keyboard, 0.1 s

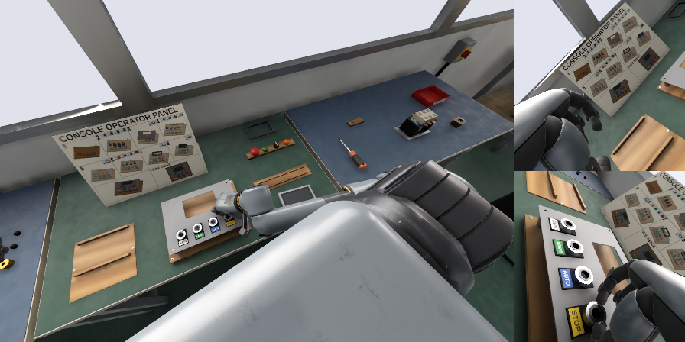R -102 657 232, -1 100 1, -93 -1 37, 12, tips 15 27 108, 26 65 109, 6 45 64, -14 42 56. L -531 424 29, 0 100 0, 14 0 -99, 19, tips 18 -21 108, 26 -70 109, 6 -44 75, -13 -40 67. Base. Head -33 57. Camera 715, 0 84 54, 100 0 0

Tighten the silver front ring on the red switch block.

R> e12 x12 thumb -1 -2 1 index 1 1 1
